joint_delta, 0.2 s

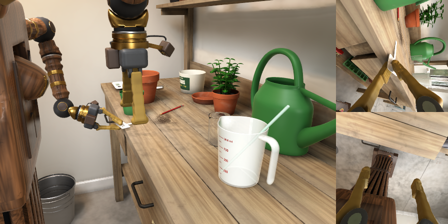R joints 123 29 70 125 112 73 -93, 337 -87 217, 0 0 -100, 0 -100 0, 100. L joints 105 73 2 118 -72 59 -119, 374 383 7, 91 -25 -34, 33 -9 94, 1. Torso joints 450. Camera 232 -610 388, 31 90 -32, 94 -33 -1

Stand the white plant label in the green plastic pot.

L652513376540503472492499
